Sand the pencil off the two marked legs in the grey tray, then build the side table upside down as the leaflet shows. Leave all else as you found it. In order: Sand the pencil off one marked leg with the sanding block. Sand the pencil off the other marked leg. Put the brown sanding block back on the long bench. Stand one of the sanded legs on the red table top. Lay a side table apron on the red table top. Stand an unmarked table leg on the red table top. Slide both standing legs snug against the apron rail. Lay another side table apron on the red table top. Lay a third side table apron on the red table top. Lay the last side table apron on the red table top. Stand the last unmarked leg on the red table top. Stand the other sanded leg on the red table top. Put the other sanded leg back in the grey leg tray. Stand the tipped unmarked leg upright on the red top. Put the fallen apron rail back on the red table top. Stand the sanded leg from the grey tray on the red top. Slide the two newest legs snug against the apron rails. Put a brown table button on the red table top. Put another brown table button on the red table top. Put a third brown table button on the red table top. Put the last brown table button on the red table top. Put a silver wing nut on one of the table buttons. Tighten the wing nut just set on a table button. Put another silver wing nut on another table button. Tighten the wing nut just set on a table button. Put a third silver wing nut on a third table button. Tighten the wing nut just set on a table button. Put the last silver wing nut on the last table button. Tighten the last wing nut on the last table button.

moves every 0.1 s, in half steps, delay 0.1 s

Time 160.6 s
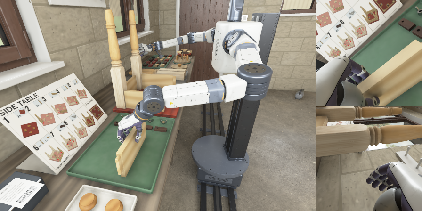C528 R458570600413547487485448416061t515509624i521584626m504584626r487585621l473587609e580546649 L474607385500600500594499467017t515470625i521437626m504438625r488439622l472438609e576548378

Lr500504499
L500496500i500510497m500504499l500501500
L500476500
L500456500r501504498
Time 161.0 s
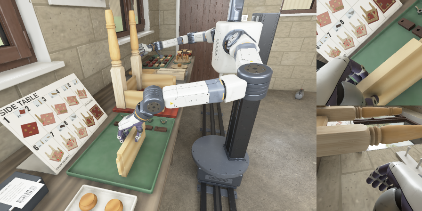C528 R458570600413547487485448416061t515509624i521584626m504584626r487585621l473587609e580546649 L474607384501600500594499467015t515468624i521437625m504438624r487440622l472439609e576548378

L500444500i499511497
L500448502
L500464500
hold
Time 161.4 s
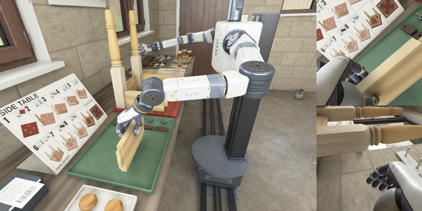C528 R458570600413547487485448416061t515509624i521584626m504584626r487585621l473587609e580546649 L474599384500600500594499467015t516468624i521437625m504438625r488441621l472440609e577546377

hold
hold
L500486502t499483495r500502499
L499474504498502498500
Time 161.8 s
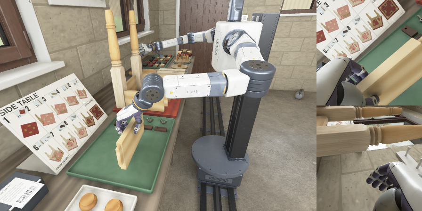C528 R458570600413547487485448416061t515509624i521584626m504584626r487585621l473587609e580546649 L474597384501600500594499467015t516468624i521437625m504438625r488441621l472440609e577545377

L499472506499504496500
L499480506501506494500
L497488504
hold
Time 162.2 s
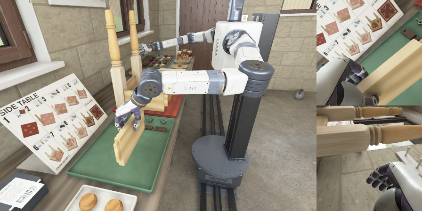C528 R458570600413547487485448416061t515509624i521584626m504584626r487585621l473587609e580546649 L474593385503600499594497465015t515468624i521437625m504438625r488440621l472440609e575546378

hold
hold
hold
B499495502
B497487506
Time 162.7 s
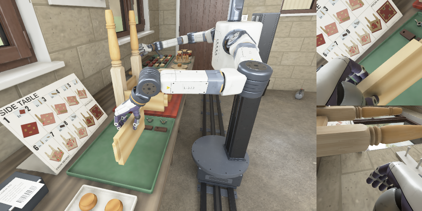C528 R458570600413547487485448416061t515509624i521584626m504584626r487585621l473587609e580546649 L473593385503600500593497465015t515468624i521437625m504438625r488440621l472440609e575546378

B496476510
B495466514
B493458518
B490450522
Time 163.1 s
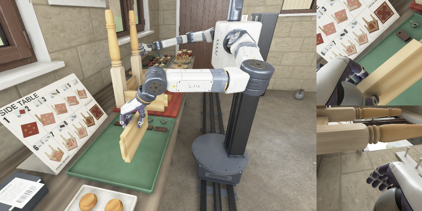C528 R458569603413547485487448415061t515509624i521584626m504584626r487585621l473587609e578546656 L479593390503600500594497467015t515468624i521437625m504438625r488440621l472440609e580546385

B489444524
B487438526
B484435528
B483434529
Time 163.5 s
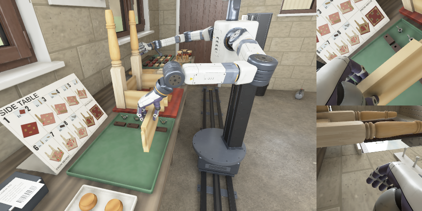C528 R458569615415547479493448415061t515509624i521584626m504584626r487585621l473587609e575546676 L494593403503600500596497474015t515468624i521437625m504438625r488440621l472440609e596546406

B481432530
Lt499483494 B479433530
B479436529
B478438528
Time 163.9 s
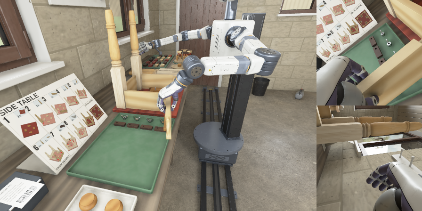C528 R460570629417547471500448415061t515509624i521584626m504584626r487585621l473587609e571546699 L514593421503600500598497482015t515468624i521437625m504438625r488440621l472440609e615546431

B479443525
B480449523
B481457520
B484465516
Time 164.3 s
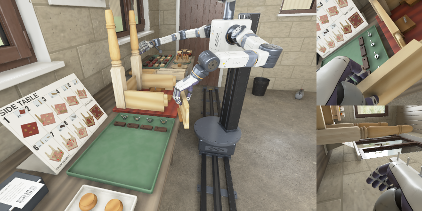C528 R463570641419547465507448415061t515509624i521584626m504584626r487585621l473587609e568546719 L533592437503600501599497490015t515468624i521437625m504438625r488440621l472440609e633546456

B488473513
B492482509
B496491505
hold
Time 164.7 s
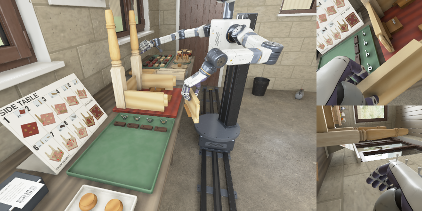C528 R465570646421547461510448415061t515509624i521584626m504584626r487585621l473587609e567546729 L543592446503600501600497494015t515468624i521437625m504438625r488440621l472440609e642546468

hold
hold
hold
hold
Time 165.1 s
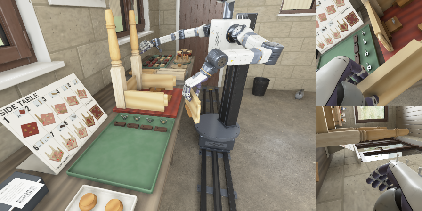C528 R465570645421547461510448415061t515509624i521584626m504584626r487585621l473587609e566546729 L543593445503600501600497494015t515468624i521437625m504438625r488440621l472440609e642546469

L489492526502508496500
L479490552506514492500
L469496585509518491500
L469504605508518493500
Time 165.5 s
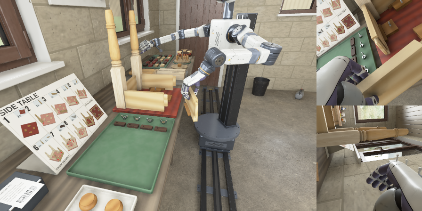C528 R465569646421547461510448415061t515509624i521584626m504584626r487585621l473587609e566546729 L542592450506600502599495489015t515468624i521437625m504438625r488440621l472440609e640547469

L474512617505518494500
L480512617504518497500
L489512617504518502500
L497510621504518506500
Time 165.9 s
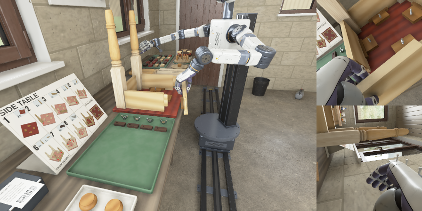C528 R465570646421547461510448415061t515509624i521584626m504584626r487585621l473587609e566546729 L537594471510599505597491477015t515468624i521437625m504438625r488440621l472440609e635551470

L502508619502516510500
L502506614500516513500
L499508589498512513500e504502500
L494510562498510513500
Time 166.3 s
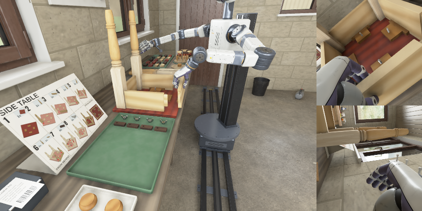C528 R465570646421547461510448415061t515509624i521584626m504584626r487585621l473587609e566546729 L536596494505600505594497466015t515468624i521437625m504438625r488440621l472440609e636553471

L494508530
hold
hold
hold
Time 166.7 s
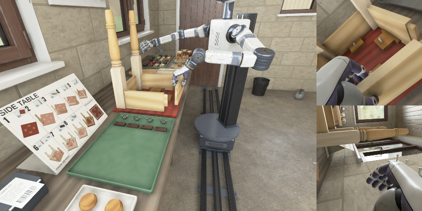C528 R465570646421547461510448415061t515509624i521584626m504584626r487585621l473587609e566546729 L535598502500600504593501462015t515468624i521437625m504438625r488440621l472440609e636554471

hold
Lt498483494i500511496m499502499
hold
hold
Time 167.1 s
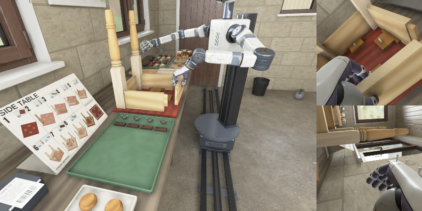C528 R465570646421547461510448415061t515509624i521584626m504584626r487585621l473587609e566546729 L535598502500600504593502462015t515468624i521437625m504438625r488440621l472440609e636554471

hold
L496512500498494499500
L493524501498490499500
L492530503499490497500
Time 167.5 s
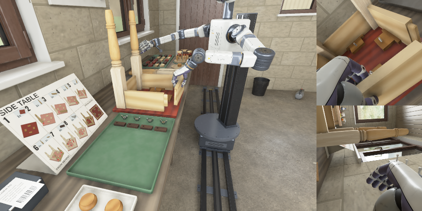C528 R465570646421547461510448415061t515509624i521584626m504584626r487585621l473587609e566546729 L535599502500600504593501463015t514468624i521438625m503438625r487439622l472440609e636554471

L495522502
hold
hold
L503498499
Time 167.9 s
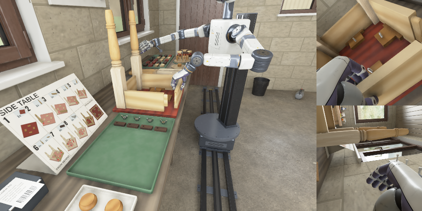C528 R465570646421547461510448415061t515509624i521584626m504584626r487585621l473587609e566546729 L534604502501600503595500467015t514468624i521437625m503438625r487439622l472440609e635556472

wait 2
L500500500t500491498i500505499m500501500r500502499
Lt499500500i500501500m500501500r500501500
Lt500502500i500498500m500498500r500498500l500498500
Lt500504500i500496500m500496500r500495500l500495500
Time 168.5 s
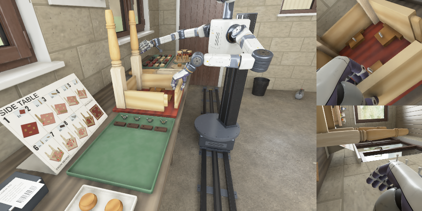C528 R465570646421547461510448415061t515509624i521584626m504584626r487585621l473587609e566546729 L534604502501600503595500467017t514469625i521437625m503437625r487439622l472440609e635556472

L500500500t500508500i500492500m500492500r501494499l499488500
Lt501507500i500493500r500491500l500490500
Li500497500m501496500r500494500l500492500
Lt501501500
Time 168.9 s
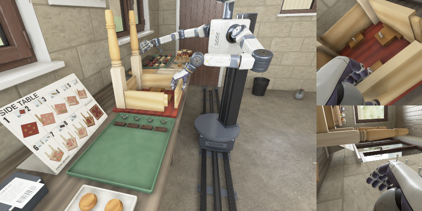C528 R465570646421547461510448415061t515509624i521584626m504584626r487585621l473587609e566546729 L534604502501600503595500467032t514476624i521429625m503430625r488431621l472429609e635556472

hold
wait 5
R493490474494508499500t500493500i500507500m500507500r500507500l500506499 L500478500
R484480446487516498500 L500452500
R481472415480524495500 L495424502498500499500
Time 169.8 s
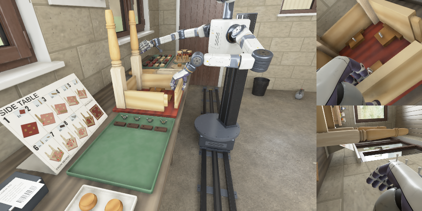C528 R464569645420547462509447416063t515508624i521586626m504585626r487586621l473588609e566546729 L534603502501600503595500467032t515477624i521430625m504430625r488429621l472427609e635556472

R483472407478530491500l500502499 L487414505499500497500
R494480408478532485500l500501500 L460422514498500495500
R504492419481530480500 L438442518498500490500
R514508431486528473500 L436464522498500490500
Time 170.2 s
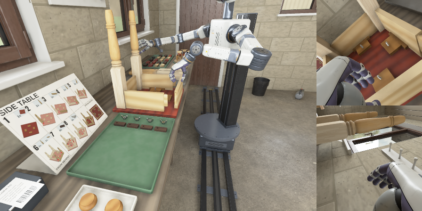C528 R461564628417547470491436424074t515502624i521591626m504591626r487591621l472593608e560557720 L531587503502600502595498468032t515477624i521430625m504430625r488429621l472427609e630554472

R521520439491524469500 L452474517496500494500
R532532449497520465500 L476486508
R541540458502516463500
R543550467510512462500
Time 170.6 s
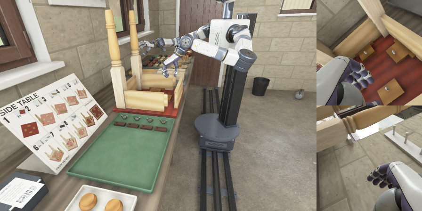C528 R465568617424562480466436432074t515502624i521591626m504591626r487591621l472593608e555563712 L521582506507600500594493468032t515477624i521430625m504430625r488429621l472427609e616556476

R542554474512506461500
R543556481515500461500
R545558484518498460500
R547554490520494463500
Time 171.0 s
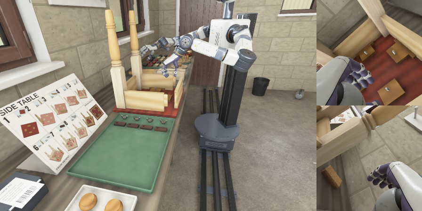C528 R474579611442580489447452430074t515502624i521591626m504591626r487591621l472593608e552561708 L521582506507600500594493468032t515477624i521430625m504430625r488429621l472427609e615556476

R546550493520490463500
R544546497518488462500
R542544501518486464500
R541542502518484464500
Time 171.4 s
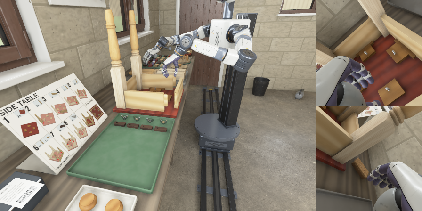C528 R484589610463593498442475422074t515502624i521591626m504591626r487591621l472593608e549557706 L521582506507600500594494468032t515477624i521430625m504430625r488429621l472427609e615556476

R539536506517480466500
R536532509512480466500
R535528510510478465500
R531524513509478464500
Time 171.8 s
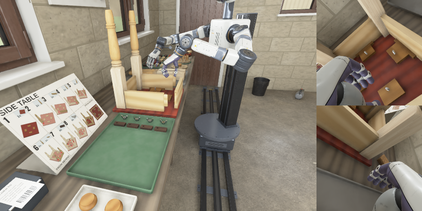C528 R493597611486599505449497414074t515502624i521591626m504591626r487591621l472593608e547554704 L521582506507600500594494468032t515477624i521430625m504430625r488429621l472427609e615556476

R529520514506476465500
R524516519501478465500
R520512523497478465500
R512506526491480464500
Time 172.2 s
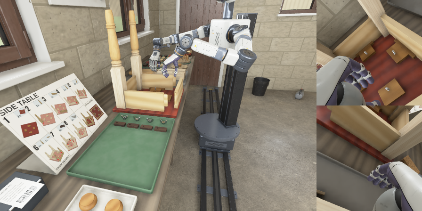C528 R499601614508599509464511407074t515502624i521591626m504591626r487591621l472593608e546554702 L521582506507600500594494468032t515477624i521430625m504430625r488429621l472427609e615556476

R505502531486482464500
R492498539479488465500
R482496545476496468500
R478496545477502478500e505508507
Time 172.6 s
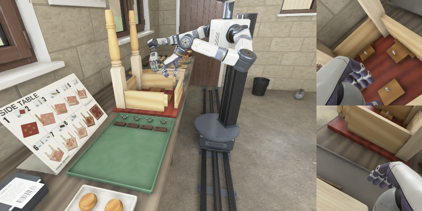C528 R501602620530595503478510403074t515502624i521591626m504591626r487591621l472593608e546557701 L521582506507600500594494468032t515477624i521430625m504430625r488429621l472427609e616556476

R481496535483504485500
R488498521490502493500
hold
hold
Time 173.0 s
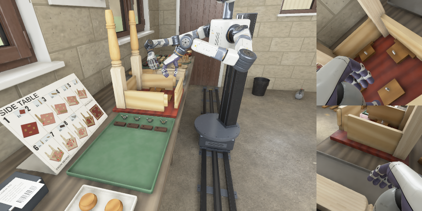C528 R498601627541591490478500403074t515502624i521591626m504591626r487591621l472593608e547558702 L521582506507600500594494468032t515477624i521430625m504430625r488429621l472427609e616556476

hold
hold
R512516503501506498500t500503500m500499500r500498500l500498501
R522536504501510498500t500510500i500496500m500497499
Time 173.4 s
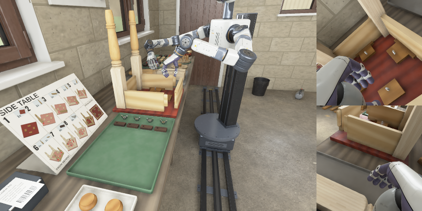C528 R498601627541591490478500403074t515502624i521591626m504591626r487591621l472593608e547558702 L521582506507600500594494468032t515477624i521430625m504430625r488429621l472427609e615556476

R530554503503510499500t500504500i500499500m500499500
R529556501500506500500t500511500i500494500m500496500
R529558496t500496500i500500499m499500500
R527558495500502500500
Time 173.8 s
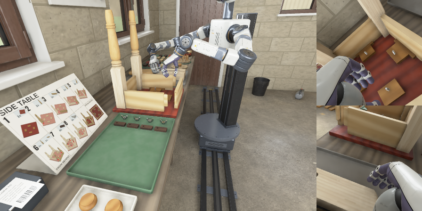C528 R503610627541590489472501404062t515511624i521587626m504588625r487590621l472591608e551562706 L521582506507600500594494468032t515477624i521430625m504430625r488429621l472427609e615556476

R521550493t500493500i500502500m500501500
R518540495
R512528499t499495499
hold
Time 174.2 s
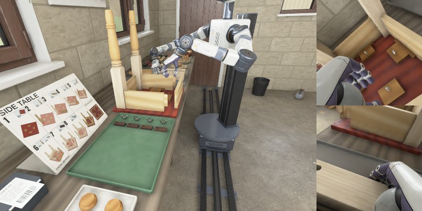C528 R507619625541590489472501404068t516506625i521589625m504589625r487590621l472591608e553566707 L521582506507600500594494468032t515477624i521430625m504430625r488429621l472427609e616556476

Rt499495499
Rt499504500i500495500m500494500r500493500l500495501
Rt500512500i500489500m500488500r500487500l500488501
R500500504t500512500i500489500m500488500r500487500l500488500
Rt500501500i500501500m500501500r500496500l500496500
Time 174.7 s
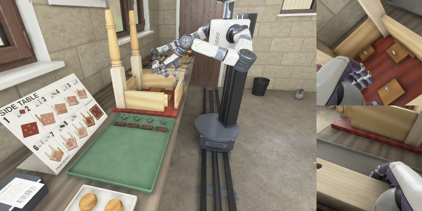C528 R508620626541591489472501404060t515509624i521584626m504584625r487583621l473585610e554567707 L521582506507600500594494468032t515477624i521430625m504430625r488429621l472427609e615556476

Rt501515499i500496500m500499499
Rt502531494i500488498m500495498r501496500
R500496500t503542490i500480497m500490498r501494499
R505476498t503539490m500490498e498484508
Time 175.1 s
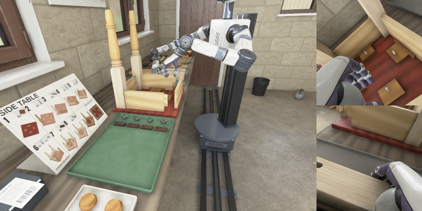C528 R508620626541591489472501404056t515512624i521582626m504582625r487582622l473581610e554567707 L521582506507600500594494468032t515477624i521430625m504430625r488429621l472427609e615556476

R508452497t503542488i499476496m500485498l500496500e499474515
R512430497m501485497e499468520
R514420498e499470520
R514426498m501486497r500493499l501500500e500474518
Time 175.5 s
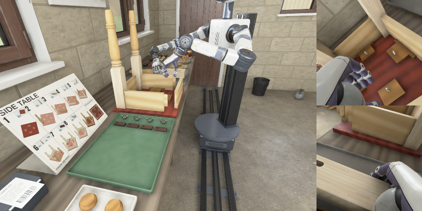C528 R509613626541590489472501404054t516513625i520581625m504582625r487582621l472579610e554563709 L521582506507600500594493468032t515477624i521430625m504430625r488429621l472427609e616556476

R510440498e499480511
R505466498t502540489i500478496m500487497e499486506
Rt501538489i500479496m500488497
Rt501537490r501494500l499501500
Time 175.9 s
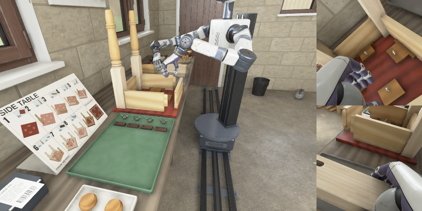C528 R511602625541591489472501404054t516513625i520581626m504581625r487581621l473580610e554559712 L521582506507600500594494468032t515477624i521430625m504430625r488429621l472427609e615556476

Rt501536491i500480497l499500500
R500494500
hold
hold
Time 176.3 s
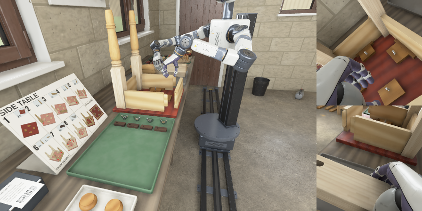C528 R511602625541590489472501404054t516512625i520581625m503581625r487581622l472580610e554559712 L521582506507600500594493468032t515477624i521430625m504430625r488429621l472427609e615556476

R501494498
Rt501535491i500481497m501489498
R501494498
hold
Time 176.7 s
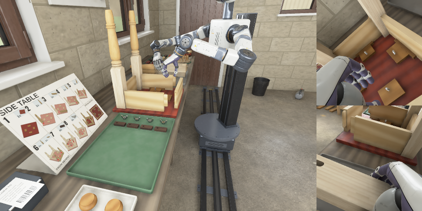C528 R511602625541590489472501404054t516512625i520581625m503581625r487581622l472580610e554559712 L521582506507600500594493468032t515477624i521430625m504430625r488429621l472427609e615556476

hold
R501472498496496507500
R503450495493492514500
R503428490489486523500
R506424483487482531500
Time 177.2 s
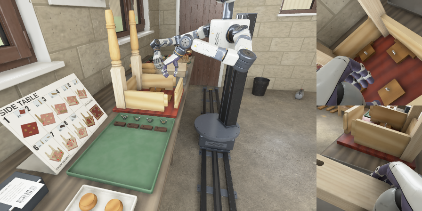C528 R511598625538592488474498403054t516512625i520581625m504582626r487581622l472580610e554558713 L521582506507600500594493468032t515477624i521430625m504430625r488429621l472427609e615556476

R509414473485480535500
R510408465483480534500
R511398454483482534500e487474494
R515398447485482535500e482472487
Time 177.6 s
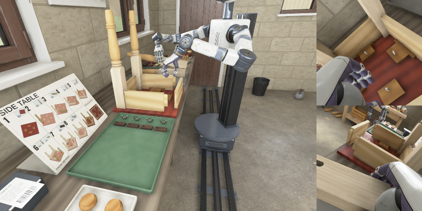C528 R512583620519596482488484402054t516512625i520581625m504581626r487581622l472580610e554555714 L521582506507600500594493468032t515477624i521430625m504430625r488429621l472427609e615556476

R516396436485482535500e476474477
R516398432486480533500e468474464
R515402425486480533500e466476456
R513406419487482536500t499535491i500481497r500494499e463474448
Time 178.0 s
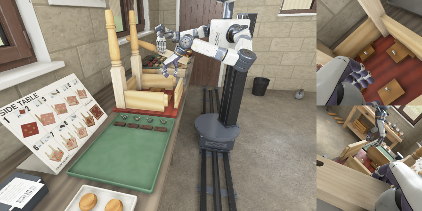C528 R514564608500596474505474404054t516512625i520581626m504581626r488581622l472580610e550550710 L521582506507600500594493468032t515477624i521430625m504430625r488429621l472427609e615556476

R513416415487482536500e464478442
R511420410487482536500e464474438
R507432408487480536500e466480432
R505446409487482536500e471486432
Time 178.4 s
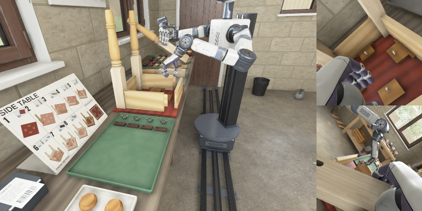C528 R515548591481591464524469408054t516512625i521581626m504581626r487581622l472580610e542545699 L521582506507600500594493468032t515477624i521430625m504430625r488429621l472427609e615556476

R502460410487482536500e475492432
R502472414489482537500e480494437
R500484431492486530500e486498451
R500490451494490522500i500482497e492502467
